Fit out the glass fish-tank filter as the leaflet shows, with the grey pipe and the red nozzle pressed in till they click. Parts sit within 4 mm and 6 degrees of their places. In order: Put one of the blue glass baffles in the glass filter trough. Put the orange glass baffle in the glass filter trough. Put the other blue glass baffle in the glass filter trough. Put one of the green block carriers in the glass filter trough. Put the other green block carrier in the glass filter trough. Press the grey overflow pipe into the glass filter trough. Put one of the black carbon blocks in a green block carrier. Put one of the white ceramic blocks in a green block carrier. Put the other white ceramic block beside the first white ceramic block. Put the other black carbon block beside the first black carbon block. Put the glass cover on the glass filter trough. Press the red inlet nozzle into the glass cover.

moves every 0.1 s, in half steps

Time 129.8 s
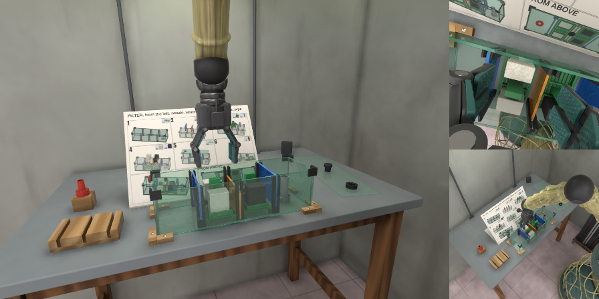C516 R497550399500600501597500524084e510399323

R572482537500512500500
R589490546500512500500e529486546
R593496550500512500500e531488554
R588498553499512498500e532490560
R587500556499512498500e532496564
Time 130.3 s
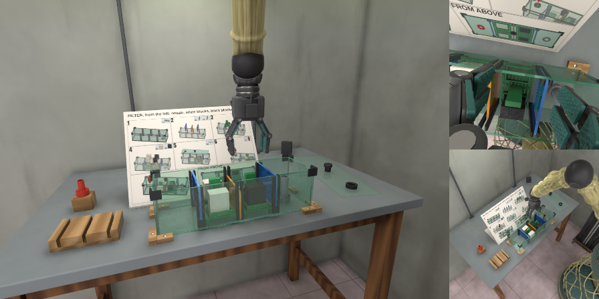C516 R520548412499600500599501512084e519395337

R586502561502510499500e532498564
R583504565502510499500
R580504567501510497500
R576506572501510497500
R572506577502510499500
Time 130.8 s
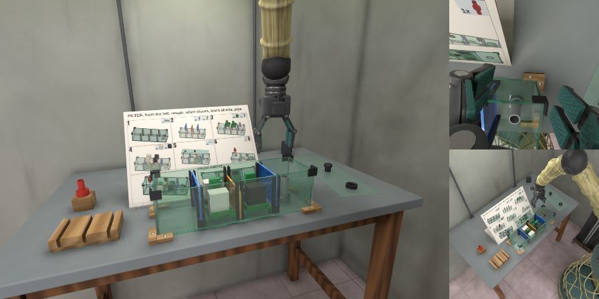C516 R543550431500600500600500502084e529395357

R571508579502510499500e525522568
R566508582502510499500e520528567
R560510585502510499500e520530567
R555510588502510499500
R552510590502510499500
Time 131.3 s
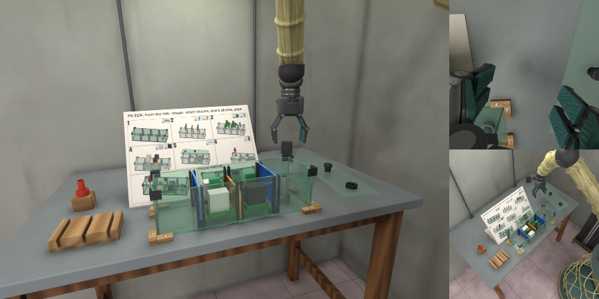C516 R560553455500600500600500493084e537403377

R546510591500512500500
R540512594500512500500e516546564
R537514596502510499500e513550562
R533514598503510501500e514552561
R529512599503510501500
